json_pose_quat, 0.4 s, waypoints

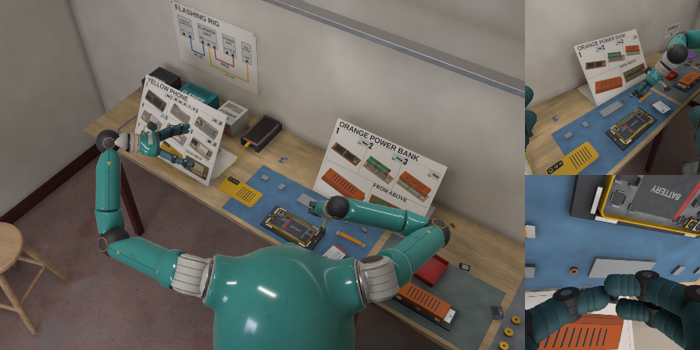R 440 -124 94, 54 15 -83, 15 95 27, 0, tips 0 -11 130, 12 2 128, -12 10 131. L 440 308 422, 24 -93 -30, -97 -24 -4, 126, tips 0 75 145, 12 -74 147, -12 -74 147. Base. Camera -710 -16 1609, 66 5 -75, 5 -100 -3
{"right": {"position": [0.440, -0.124, 0.094], "rotation": [0.270, 0.112, 0.950, 0.112], "gripper": 0.000, "thumb": [0.000, -0.011, 0.130], "index": [0.012, 0.002, 0.128], "middle": [-0.012, 0.010, 0.131]}, "left": {"position": [0.440, 0.308, 0.422], "rotation": [0.354, 0.626, -0.507, 0.476], "gripper": 0.126, "thumb": [0.000, 0.075, 0.145], "index": [0.012, -0.074, 0.147], "middle": [-0.012, -0.074, 0.147]}, "base": [0.000, 0.000, 0.000]}

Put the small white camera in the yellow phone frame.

{"right": {"position": [0.465, -0.026, 0.073], "rotation": [0.068, 0.167, 0.974, 0.135], "thumb": [0.000, -0.007, 0.127], "middle": [-0.012, 0.002, 0.127]}}
